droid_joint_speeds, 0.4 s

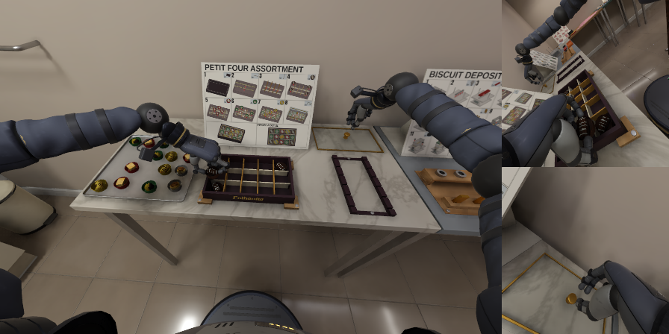R joints 84 42 -78 54 72 -58 16, 741 -377 77, 1 0 -100, 100 -3 1, 14, tips 15 32 124, 24 62 125, 7 61 125, -10 40 66, -21 39 59. L joints 96 53 -104 104 126 -52 -57, 479 136 60, 0 -9 -100, 3 100 -9, 24, tips 17 -20 106, 16 -74 107, 6 -44 65, -10 -42 57, -22 -41 52. Torso joints 625. Base. Head 2 48. Camera 129 3 485, 67 3 -74, 4 -100 0

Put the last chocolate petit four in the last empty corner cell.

[0.01, 0.00, 0.00, 0.00, 0.00, -0.01, 0.00, 0.85, 0.000, 0.000, 0.000, 0.000, 0.000, 0.000, 0.000, 0.000, 0.000, 0.000, 0.000, 0.000, 0.000, 0.000, 0.000, -0.11, -0.69, 0.12, -0.30, 0.21, -0.18, -0.34, 0.90, 0.000, 0.000, 0.000, 0.000, 0.000, 0.000, 0.000, 0.000, 0.000, 0.000, 0.000, 0.000, 0.000, 0.000, 0.000, -0.004, 0.000, 0.000, 0.000, 0.00, 0.00]
